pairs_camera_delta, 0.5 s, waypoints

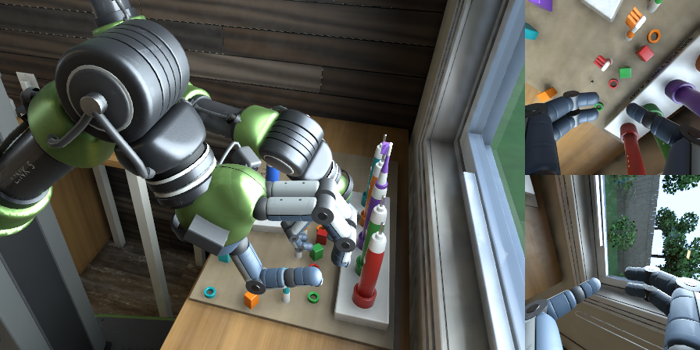R 65 83 363, 88 47 10, 43 -69 -58, 29, tips 0 -24 129, 12 23 131, -12 23 131. L 101 123 733, -3 81 59, 95 -17 28, 34, tips 0 26 130, 12 -25 131, -12 -25 131. Base. Camera 623, 1 -80 -60

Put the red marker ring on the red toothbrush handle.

R: position x=+0 y=+0 z=+0 grip=+1 thumb thumb_x=+0 thumb_y=+0 thumb_z=+0 index index_x=+0 index_y=+0 index_z=+0 middle middle_x=+0 middle_y=+0 middle_z=+0 | L: position x=-1 y=+40 z=+34 rotation rx=+0.6 ry=-0.6 rz=-1.6 grip=-1 thumb thumb_x=+0 thumb_y=-1 thumb_z=+0 index index_x=+0 index_y=+1 index_z=+0 middle middle_x=+0 middle_y=-1 middle_z=+0 | base forward=+0 left=+0 turn_left=+0.0
